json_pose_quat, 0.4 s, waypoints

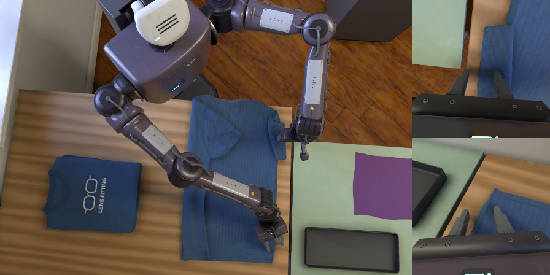R 802 -133 824, 70 -26 -67, -35 -94 0, 47. L 531 191 823, -7 -8 -99, -65 -75 11, 46. Base. Camera 439 -178 2074, -10 10 -99, 67 75 1
{"right": {"position": [0.802, -0.133, 0.824], "rotation": [0.072, 0.899, -0.160, 0.402], "gripper": 0.047}, "left": {"position": [0.531, 0.191, 0.823], "rotation": [0.051, 0.936, -0.348, -0.020], "gripper": 0.046}, "base": [0.000, 0.000, 0.000]}

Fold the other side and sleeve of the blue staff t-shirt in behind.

{"right": {"position": [0.803, -0.132, 0.820], "rotation": [0.071, 0.898, -0.160, 0.403]}, "left": {"position": [0.531, 0.191, 0.818], "rotation": [0.050, 0.936, -0.348, -0.019]}}
